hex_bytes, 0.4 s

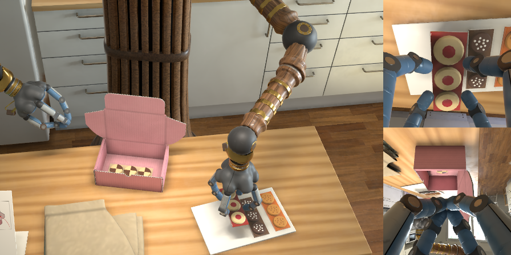R -357 1308 1301, 76 64 -7, 52 -54 66, 4, tips 0 -13 178, 13 -2 179, 2 10 178, -11 -1 178. L 201 1410 1064, 1 100 -1, 48 0 87, 69, tips 0 46 177, 41 -2 176, 3 -42 176, -43 4 176. Base. Camera 2365, 3 71 70, 100 -5 0

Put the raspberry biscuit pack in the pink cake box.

7FF7F9801800800800FFF8008008008008008008008008008008008009D4826773807807B76B99800800800800800800800800800800800800800800800
